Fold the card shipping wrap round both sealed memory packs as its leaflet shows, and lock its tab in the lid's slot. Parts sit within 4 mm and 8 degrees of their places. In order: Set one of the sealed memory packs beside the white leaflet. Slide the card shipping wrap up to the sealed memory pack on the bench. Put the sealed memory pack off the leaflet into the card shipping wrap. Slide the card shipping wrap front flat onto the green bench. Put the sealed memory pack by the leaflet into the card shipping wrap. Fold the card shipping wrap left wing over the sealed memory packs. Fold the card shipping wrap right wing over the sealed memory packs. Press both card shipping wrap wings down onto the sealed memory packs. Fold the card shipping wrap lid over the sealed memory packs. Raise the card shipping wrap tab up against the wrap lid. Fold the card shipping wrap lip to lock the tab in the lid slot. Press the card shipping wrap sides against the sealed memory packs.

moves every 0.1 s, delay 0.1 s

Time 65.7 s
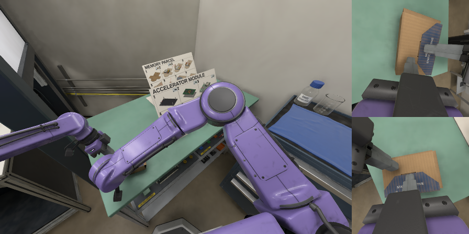C544 R441631310480582553593500536000e523548305 L428632315540591490531476408000e373555248

R522494508486498501500e540505519 L475492482507500513500
R527498513481497501500e550515525 L470496477509499517500
R528500517478497501500e553521525 L468499477510500518500
R528502519476497501500e552523521 L470504480509499516500e488508465
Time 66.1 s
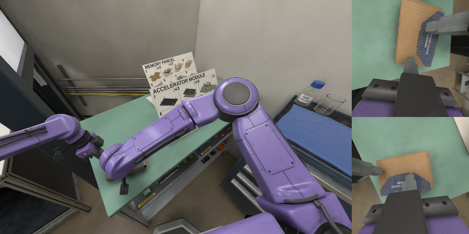C544 R447629312478588543593505537000e534548310 L422629310531595496534485407000e371554240

R528502520476497501500e550525517 L475510484507500514500
R528502519476497500500e545525513 L485517489
R528501519476498500500e540527510 L494523495502500506500
R527503518477498500500e533525507 L501528499
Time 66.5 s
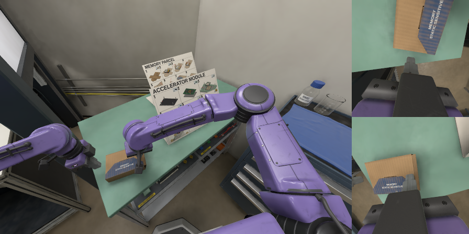C544 R456629318476596518591516537000e551556316 L413631304515599504536499407000e367556230

R524506517479498501500 L503529501
R516515511485498501500 L506522502
R507522505491499500500 L507512503
R498521500 L510504503
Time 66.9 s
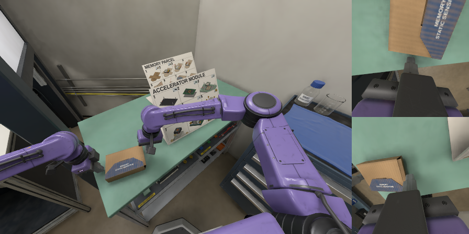C544 R464631323475597494590525535000e560563317 L414640304513599505536500407000e367558232

R492513497 L510500503
R489505496500500500500 L507500502
R488501495
R488500495e490502500
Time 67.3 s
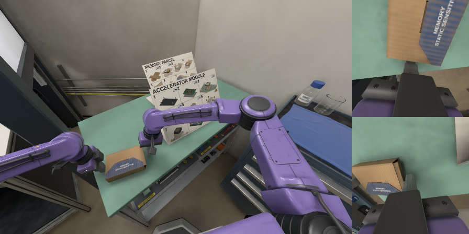C544 R463636323476597491590526534000e558566318 L417641305513599505536500407000e368556236

R488500495e490502500
Re493502500
R496499499 L500499500
R506497502 L494497498
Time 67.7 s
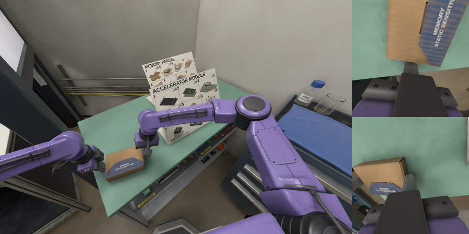C544 R459636321476597491590526534000e554566318 L417641305513599505536500407000e369556236

R513495505 L489495496
R514496505 L488495495
hold
hold
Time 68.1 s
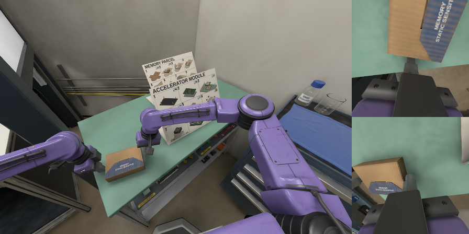C544 R462635323476597491590526534000e557565318 L414640304513599505536500407000e368557233

hold
hold
hold
hold
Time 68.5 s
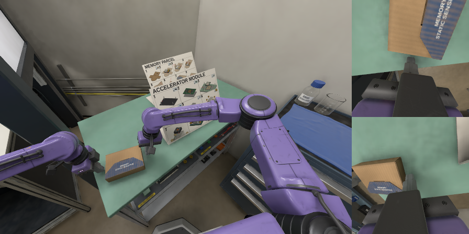C544 R463635323476597491590526534000e558565318 L414639304513599505536500407000e367557232

R505488502e505498500 L497486499
R510478503 L493472497
R516469502 L490460494
R519469498 L490457490e496502475
R520471495 L493461486
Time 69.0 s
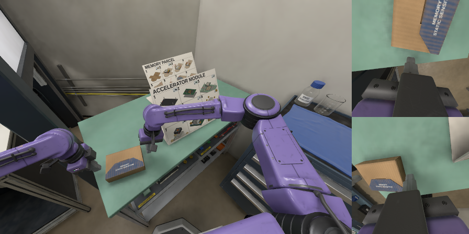C544 R465630323476597491590526534000e561564317 L412634303513599505536500407000e367557229

R519474493500500500519 L496467483500500500512
R518476492 L498472481
R518477491500500499540 L499474480499500500540
R519477491499500499540e518491494 L499475480499500500540
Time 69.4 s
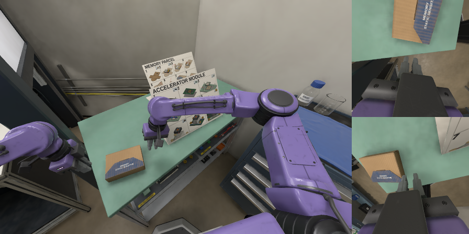C544 R471621322475596491590526534019e568559315 L410621298513599506536501407012e365558221

R518478491499500499540 L499476481499500500540
R513485494499500500535 L500483486500500500540
R507492497500500500500 L500491492500500500530
hold
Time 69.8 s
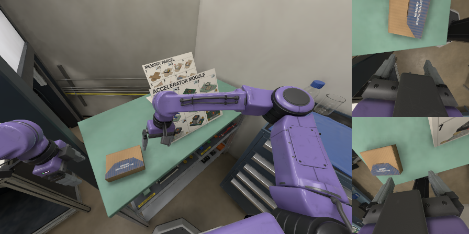C544 R477614319476597491590526534094e573556313 L409614293513599506536500407092e364562215

L500500500499500500500
L500500500
hold
hold
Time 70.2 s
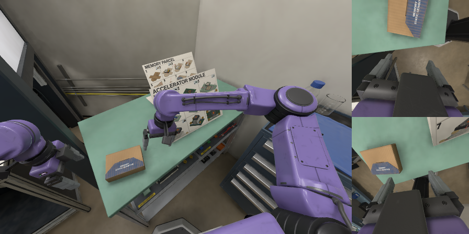C544 R477613319476597491590526534094e574556313 L410613292513599505536500407094e365562214

hold
hold
hold
hold
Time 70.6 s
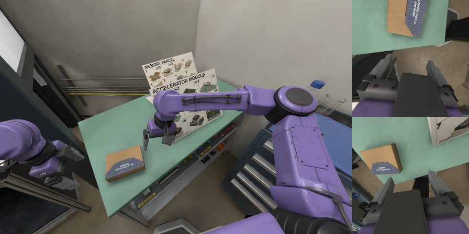C544 R477613319476597491590526534094e574556313 L410613292513599505536500407094e364562214

hold
hold
hold
hold
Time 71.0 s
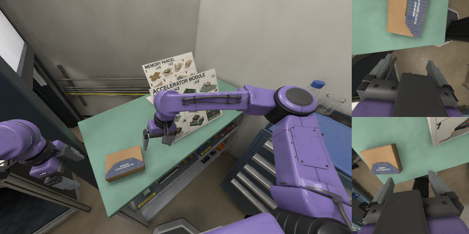C544 R477613319476597491590526534094e574556313 L410613292513599505536500407094e364562214

done
